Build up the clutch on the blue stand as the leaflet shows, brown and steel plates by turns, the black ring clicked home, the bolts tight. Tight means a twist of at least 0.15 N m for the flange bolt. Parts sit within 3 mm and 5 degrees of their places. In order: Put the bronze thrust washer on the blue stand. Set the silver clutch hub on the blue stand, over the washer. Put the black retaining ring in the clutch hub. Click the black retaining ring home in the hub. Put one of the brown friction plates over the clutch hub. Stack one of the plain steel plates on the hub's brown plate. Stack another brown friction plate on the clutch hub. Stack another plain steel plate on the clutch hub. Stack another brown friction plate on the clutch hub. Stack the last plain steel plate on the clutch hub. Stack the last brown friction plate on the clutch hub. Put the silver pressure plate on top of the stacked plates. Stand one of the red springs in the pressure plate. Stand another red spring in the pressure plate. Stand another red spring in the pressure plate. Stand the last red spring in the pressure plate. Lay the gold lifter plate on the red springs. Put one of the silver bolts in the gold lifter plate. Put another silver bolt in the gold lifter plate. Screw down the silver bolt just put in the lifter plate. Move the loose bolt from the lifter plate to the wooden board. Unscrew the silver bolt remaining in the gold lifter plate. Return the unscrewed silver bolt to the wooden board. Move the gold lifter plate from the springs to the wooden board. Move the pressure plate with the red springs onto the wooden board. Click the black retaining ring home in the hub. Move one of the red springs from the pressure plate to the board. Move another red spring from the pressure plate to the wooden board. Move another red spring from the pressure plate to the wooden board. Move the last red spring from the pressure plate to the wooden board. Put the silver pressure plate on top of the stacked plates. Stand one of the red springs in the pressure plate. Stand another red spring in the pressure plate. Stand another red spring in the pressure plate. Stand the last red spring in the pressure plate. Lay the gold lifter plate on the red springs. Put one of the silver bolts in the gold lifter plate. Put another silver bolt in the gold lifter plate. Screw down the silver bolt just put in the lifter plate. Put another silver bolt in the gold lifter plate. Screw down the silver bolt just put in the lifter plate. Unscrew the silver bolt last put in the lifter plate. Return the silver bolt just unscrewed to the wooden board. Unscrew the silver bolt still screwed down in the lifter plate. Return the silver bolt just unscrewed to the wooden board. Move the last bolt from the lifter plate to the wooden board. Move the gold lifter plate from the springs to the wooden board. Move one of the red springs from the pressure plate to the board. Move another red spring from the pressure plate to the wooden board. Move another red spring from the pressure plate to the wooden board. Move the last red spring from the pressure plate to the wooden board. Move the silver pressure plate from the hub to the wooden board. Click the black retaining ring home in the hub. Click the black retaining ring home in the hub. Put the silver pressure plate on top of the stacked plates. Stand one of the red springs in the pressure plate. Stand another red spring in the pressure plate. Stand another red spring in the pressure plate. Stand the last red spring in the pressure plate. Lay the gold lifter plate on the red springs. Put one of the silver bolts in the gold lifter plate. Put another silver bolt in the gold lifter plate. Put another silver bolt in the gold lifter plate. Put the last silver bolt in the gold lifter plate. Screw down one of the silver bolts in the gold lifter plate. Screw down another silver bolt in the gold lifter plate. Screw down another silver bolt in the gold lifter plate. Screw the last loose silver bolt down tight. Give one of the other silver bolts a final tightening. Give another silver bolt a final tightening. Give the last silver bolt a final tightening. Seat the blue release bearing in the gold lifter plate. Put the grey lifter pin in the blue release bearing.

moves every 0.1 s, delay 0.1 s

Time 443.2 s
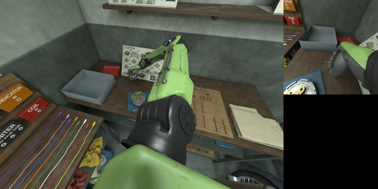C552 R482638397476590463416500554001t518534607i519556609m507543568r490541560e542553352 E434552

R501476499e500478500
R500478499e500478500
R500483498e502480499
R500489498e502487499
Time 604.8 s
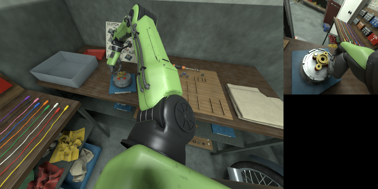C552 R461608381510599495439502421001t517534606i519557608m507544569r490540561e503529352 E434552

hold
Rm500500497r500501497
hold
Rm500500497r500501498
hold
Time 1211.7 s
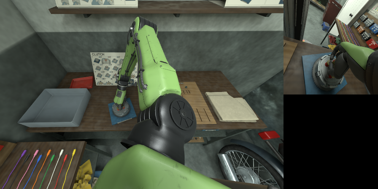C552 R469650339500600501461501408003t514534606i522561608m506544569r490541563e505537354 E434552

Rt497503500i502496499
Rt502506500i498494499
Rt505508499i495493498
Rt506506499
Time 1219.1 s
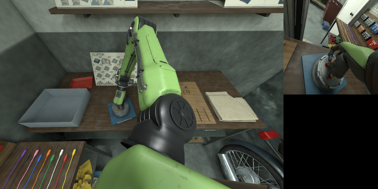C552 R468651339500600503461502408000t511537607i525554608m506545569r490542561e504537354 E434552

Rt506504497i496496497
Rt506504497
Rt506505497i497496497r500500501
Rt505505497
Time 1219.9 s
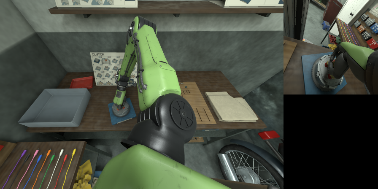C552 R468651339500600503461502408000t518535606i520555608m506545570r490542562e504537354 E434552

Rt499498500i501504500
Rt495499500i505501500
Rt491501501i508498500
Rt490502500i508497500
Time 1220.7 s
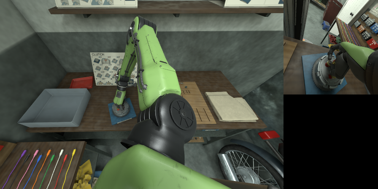C552 R468651339500600503461502408000t509535606i527556607m506545570r490542562e504537354 E434552

Rt505504499
Ri497496498
Rt505504498
Rt505504497i496496497
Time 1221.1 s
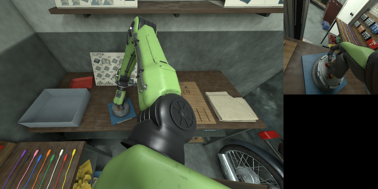C552 R468651339500600503461502408000t512537606i526553607m506545570r490542562e504537354 E434552

Rt505505497i496496497
Rt505505497i496496497
Rt505505497i497495497
Ri498495497
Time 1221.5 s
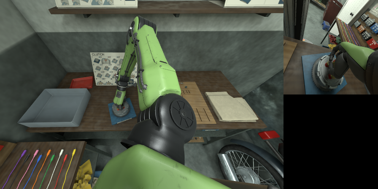C552 R468651339500600503461502408000t516536606i522555608m506545570r490542562e504537354 E434552

hold
Rt501499499i498502499
Rt501498499i499505500
Rt500497499i500505500
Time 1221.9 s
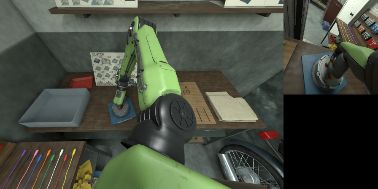C552 R468651339500600503461503408000t518535606i519556608m506545570r490542562e504537354 E434552

Rt496498500i503503500
Rt492500501i507500500
Rt490501501i509497500
Rt493502500i506496500
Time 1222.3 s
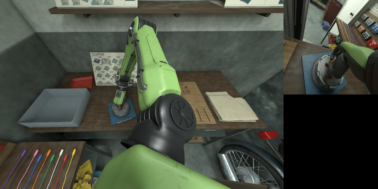C552 R468651339500600503461502408004t515533606i522560607m506545570r490542562e504537354 E434552

Rt498503499i502495499
Rt502506498i497493498
Rt504508498i495492498
Rt505506499
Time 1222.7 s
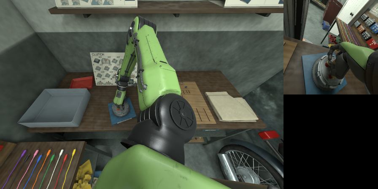C552 R468651339500600503461502408000t510536606i527554607m506545570r490542562e504537354 E434552

Ri497496498
Rt505505498i497496497
Rt505505497
Rt506505497i497496497
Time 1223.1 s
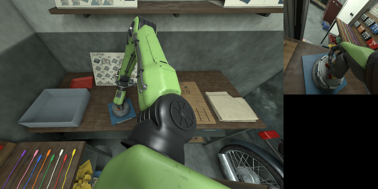C552 R468651339500600502461502408000t512536607i525554608m506545570r490542562e504537354 E434552

Ri496496497
Rt505505497
Rt504505497
Ri499495497
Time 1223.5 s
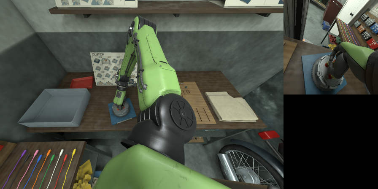C552 R468651339500600503461502408000t517536607i520555608m506545570r490542562e504537354 E434552

Rt502499499i499501499
Rt502498499i499504500
Rt501497499i500505500
Rt498498500i502504500
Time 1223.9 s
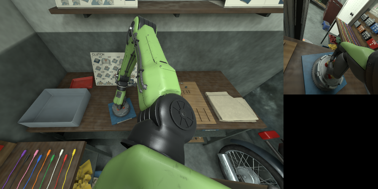C552 R468651339500600503461503408001t519535606i519557607m506545570r490542562e504537354 E434552

Rt493499500i505501500
Rt490501501i508498500
Rt490502500i507497500
Rt495503500i503496500
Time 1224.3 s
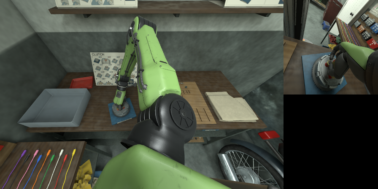C552 R468651339500600503461502408004t513533606i524560608m506545570r490542562e504537354 E434552

Rt501505499i499494499
Rt504508498i496492497
Rt506507499
R499500500t505504499i497495498
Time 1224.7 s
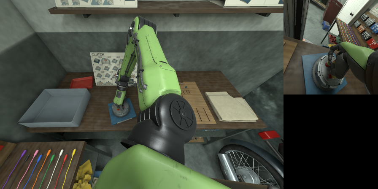C552 R468651339500600503461502408000t510537606i526554607m506545570r490542562e504537354 E434552

hold
Rt504504497i496496497
Rt505504497
Rt505505497i496496497
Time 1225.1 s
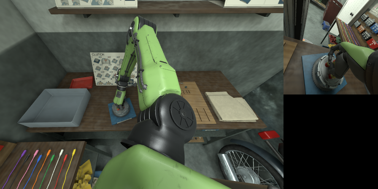C552 R468651339500600503461502408000t513536607i525554608m506545570r490542562e504537354 E434552

Rt505505497i497495497
Rt504505497i497495497
Rt504505497
Rt502499499i499500499
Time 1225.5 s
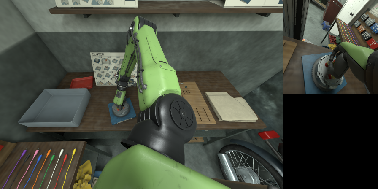C552 R468651339500600503461502408000t517536607i520556608m506545570r490542562e504537354 E434552

Rt501499499i499503500
Rt501497499i499505500
Rt499497500i500505500
Rt495498500i504502500
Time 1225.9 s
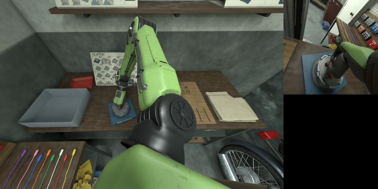C552 R468651339500600503461503408002t519534605i518558608m506545570r490542562e504537354 E434552

Rt492500500i508499500
Rt490502500i508496500
Rt493503500i505496500
Rt499504500i501495499
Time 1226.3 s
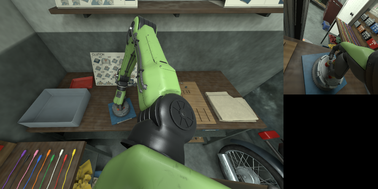C552 R468651339500600503461503408004t511533606i526559608m506545570r490542562e504537354 E434552

Rt503507499i497493498
Rt505508498i496492497
Rt505505499
Ri496496498
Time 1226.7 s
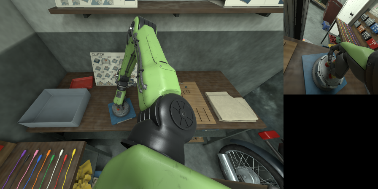C552 R468651339500600503461502408000t511537606i526553607m506545570r490542562e504537354 E434552

Rt504504498
Rt505504497
Ri497496497
Rt505505497
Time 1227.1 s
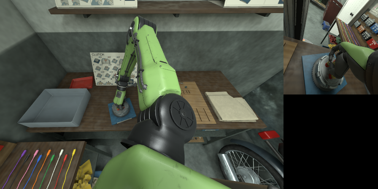C552 R468651339500600503461502408000t513536607i524554608m506545570r490542562e504537354 E434552

Ri497495497
Rt504505497
Ri498495497
Rt501499499i499501499
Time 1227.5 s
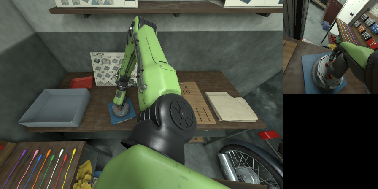C552 R468651339500600503461502408000t517535607i520555608m506545570r490542562e504537354 E434552

Rt500498499i499505500
Rt500497499i501505500
Rt497498500i503504500
Rt493499500i506500500
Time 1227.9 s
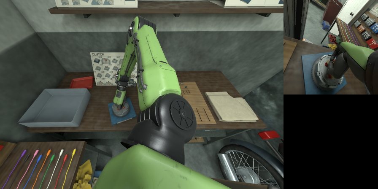C552 R468651339500600503461503408003t518534606i519559608m506545570r490542562e504537354 E434552

Rt491501500i508497500
Rt492502500
Rt497503500i502495499
Rt502506499i498494498
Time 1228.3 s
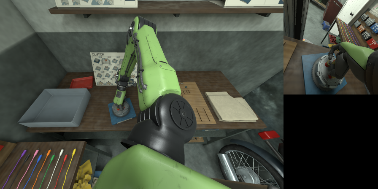C552 R468651339500600503461503408002t509534606i527558608m506545570r490542562e504537354 E434552

Rt504508499i495492498
Rt505506499
hold
hold
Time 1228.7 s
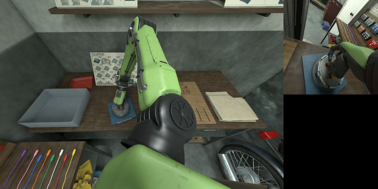C552 R468651339500600502461502408000t511537607i525554608m506545570r490542562e504537354 E434552

Rt504505497
hold
Rt504505497
Ri497496497
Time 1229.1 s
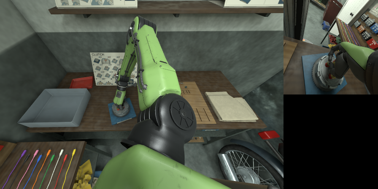C552 R468651339500600502461502408000t512536607i525554608m506545570r490542562e504537354 E434552

hold
Rt503505497
Rt501506497
Rt499502498i500498498
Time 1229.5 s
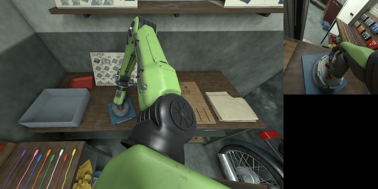C552 R468651339500600503461502408000t514536607i523555608m506545570r490542562e504537354 E434552

Rt496499498i502502499
Rt496498499i503504500
Rt499497500i501504500
Rt503497500i498504500
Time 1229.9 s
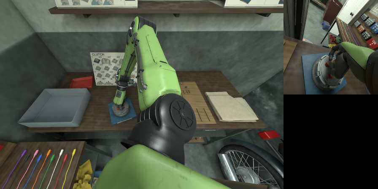C552 R468651339500600503461503408000t512535605i525556607m506545570r490542562e504537354 E434552

Rt506498500i495502500
Rt506499500i495502500
Rt499500500i501500500
Rt499499500i499502500m500499503r500499503
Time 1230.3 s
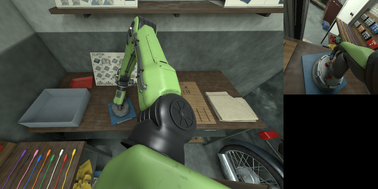C552 R468651339500600503461503408005t517533606i521560608m506545570r490542562e504537354 E434552

Rt501499501i498502501m500499505r500498504
Rt502497501i496503500
hold
Ri498502500
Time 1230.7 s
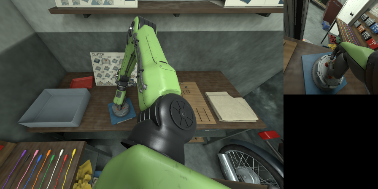C552 R468651339500600503461502408006t517532606i519563608m506543574r490540566e504537354 E434552

Ri499501500
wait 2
R500499500
R500493500e500493500
R500485500e500485500
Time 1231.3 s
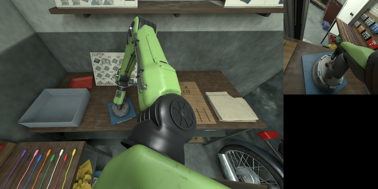C552 R468651339500600502461502408009t517530606i518564608m506544574r490540566e504537354 E434552

R500479499e500480500
R500481499e500481500
R500487499e500487500
R500495500
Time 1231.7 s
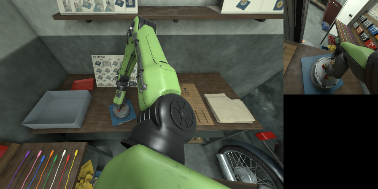C552 R468650339500600502461502408009t517530607i518564608m506544574r490540566e504537354 E434552

hold
hold
hold
hold
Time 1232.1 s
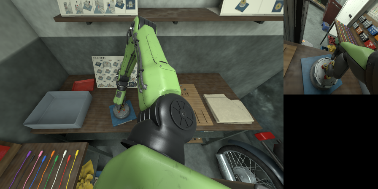C552 R468651339500600502461502408009t517530607i518564608m506544574r490540566e504537354 E434552

R504501507499504500500
R508502515498509500500t500498500i500502500
R513504522497513500500
R516505526497516500500
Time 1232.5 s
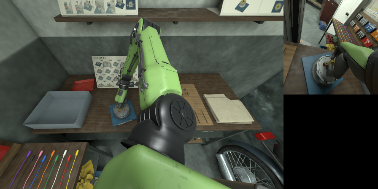C552 R471651343500600500453500412010t517529606i518565608m506544574r490540566e508539355 E434552

R519506527497518500500
R521506527497518500500
R524508526498518500500
R526509526498519499500
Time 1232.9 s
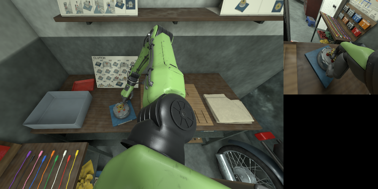C552 R479654355499600495432496427012t517528606i518566608m506544574r490540566e522545355 E434552

R529510526498519499500
R531510525499518499500
R533510523499518499500
R534510523498518498500
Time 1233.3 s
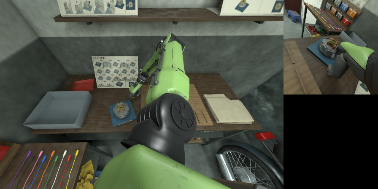C552 R492658366499600493414495449012t517528606i518566608m506544574r490540566e536552354 E434552

R535510522498518498500
R535509521498518499500
R537508520499519499500
R538507519499519499500
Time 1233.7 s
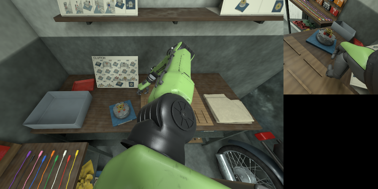C552 R508662375498599490403495475012t517528606i518566608m506544574r490540566e547558350 E434552

R538507517498518499500
R539507516498518499500
R540506516498518499500
R540505515498518499500
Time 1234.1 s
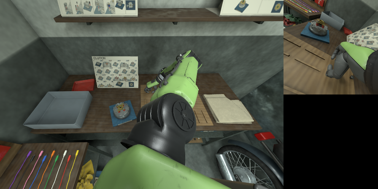C552 R525665383496599488400496503012t517528606i518566608m506544574r490540566e557565344 E434552

R540505512498518498500
R541505511498518498500
R541504509498518499500
R541504508498518499500
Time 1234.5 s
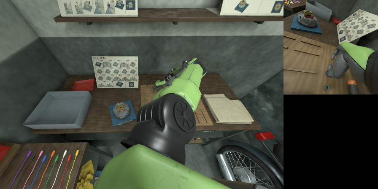C552 R542667388494599486405499530012t517528606i518566608m506544574r490540566e563571339 E434552

R540505506498518499500
R539506504499518499500
R534507502500517499500
R529507500500515499500
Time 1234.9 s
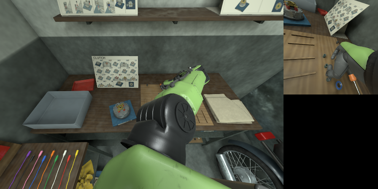C552 R559669390491599485416501555012t517528606i518566608m506544574r490540566e567577334 E434552

R521507499500512499500
R514506500500508500500
R508504500501505500500
R505503500501503499500
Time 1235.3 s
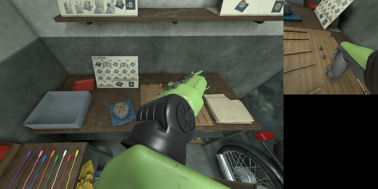C552 R568672390489599487426501567012t517528606i518566608m506544574r490540566e569581330 E434552

hold
hold
hold
hold
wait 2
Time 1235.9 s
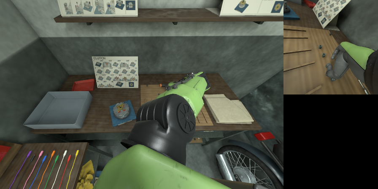C552 R569673390490599488427501569012t517528606i518566608m506544574r490540566e570582329 E434552

hold
R500504500500502500500
R500508501501504500500
R500510500501504500500
R501508500501503499500
R500506500501502499500
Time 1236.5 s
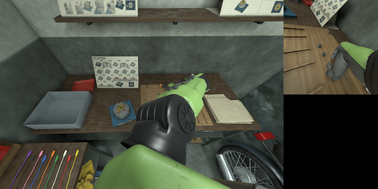C552 R569675390490599489430501572012t517528606i518566608m506544574r490540566e570584329 E434552

R500504500
R500502500501501500500
hold
R500500500
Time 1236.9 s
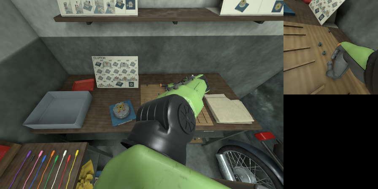C552 R569677390490599491432500573012t517528606i518566608m506544574r490540566e570584328 E434552

Rt500504500i500496500
Rt500505500i500495500
Ri500495500
Ri500495500
Ri500495500
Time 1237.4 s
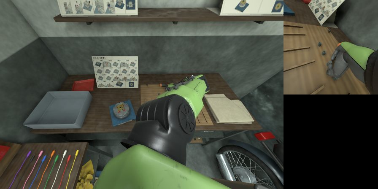C552 R569677390490599491432500574005t517532607i518562608m506543574r490540566e570585328 E434552

Rt500496500i500495500
Ri501495500
Ri501495500
Ri501495500
